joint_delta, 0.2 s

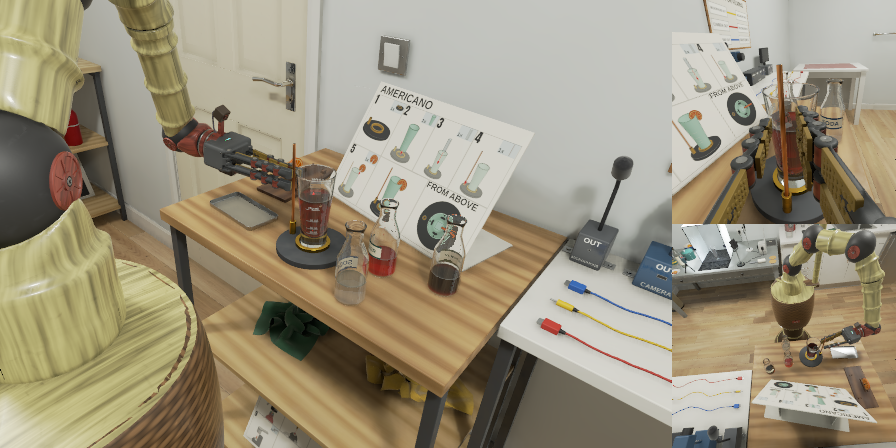R joints -40 41 35 78 -60 98 -23, 539 115 146, 17 -98 -9, -99 -17 0, 27. Torso joints 258. Base. Camera -89 -466 535, 70 51 -50, 61 -79 6

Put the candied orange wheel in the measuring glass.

R490505495493508508496497 B500500500
